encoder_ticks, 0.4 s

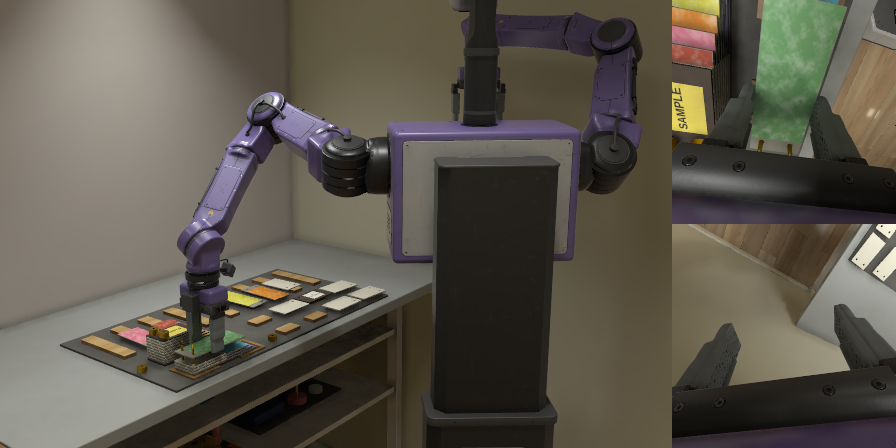R joints 142 19 60 82 102 112 -167, 483 -75 461, 0 0 -100, 0 100 0, 94. L joints 109 27 -60 127 116 -57 2, 98 538 55, 0 0 -100, -63 -78 0, 55. Torso joints 826. Base. Camera -1448 280 678, 97 -1 -24, -1 -100 -1
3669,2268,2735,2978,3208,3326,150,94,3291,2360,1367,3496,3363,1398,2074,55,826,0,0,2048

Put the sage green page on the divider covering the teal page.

3669,2268,2735,2976,3208,3328,149,94,3269,2368,1389,3483,3384,1398,2067,47,825,0,0,2048
